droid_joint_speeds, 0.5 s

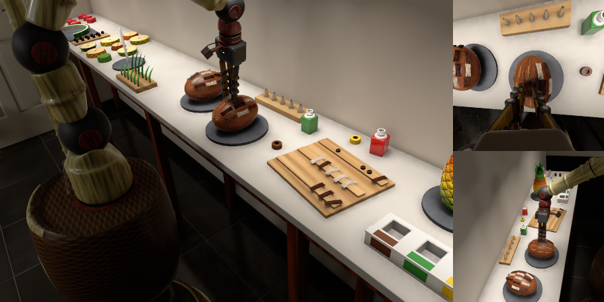R joints -5 -7 28 104 14 54 -13, 489 94 997, 1 20 -98, 16 -97 -20, 18. Torso joints 129. Base. Camera 48 -921 1510, 30 77 -55, 90 -43 -11

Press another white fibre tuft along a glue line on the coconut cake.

[0.18, 0.03, -0.04, -0.07, -0.06, 0.12, -0.11, 0.83, 0.000, 0.000, 0.000, 0.000]
